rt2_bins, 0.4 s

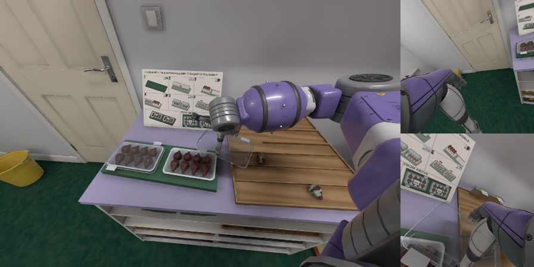R 423 -339 895, 0 0 -100, 43 -90 0, 96, tips 16 -17 120, 21 107 123, 4 107 125, -12 107 121. L 349 471 1112, 0 0 -100, -100 0 0, 96, tips 15 12 123, 21 -106 124, 4 -106 125, -13 -107 122. Base. Head -34 42. Camera 166 -47 1282, 61 -42 -68, -56 -83 0

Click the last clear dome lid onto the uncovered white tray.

0 150 199 125 128 130 173 6 128 128 128 128 128 128 128 128 128 128 126 129 128 128 128 128 128 128 0 128 128 128 128 128 128 128 128 128 128 128 128 128 128 128 128 128
